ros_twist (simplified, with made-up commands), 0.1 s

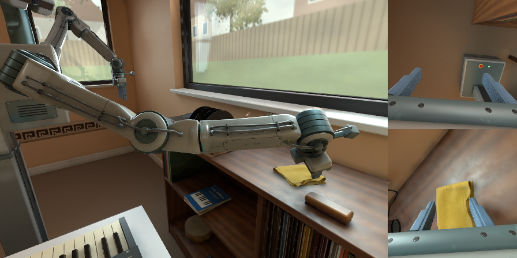R 730 -703 65, 63 28 -73, -30 -77 -56, 60. L 450 377 182, 0 0 -100, 0 -100 0, 110. Camera 165 -982 355, 49 82 -30, 85 -53 -3

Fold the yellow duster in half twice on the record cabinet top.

right_twist: {linear: {x: 0.002, y: -0.008, z: 0.025}, angular: {x: 0.00, y: 0.00, z: 0.00}}
right_gripper: {position: 0.060}
left_twist: {linear: {x: 0.000, y: 0.000, z: 0.000}, angular: {x: 0.00, y: 0.00, z: 0.00}}
left_gripper: {position: 0.110}
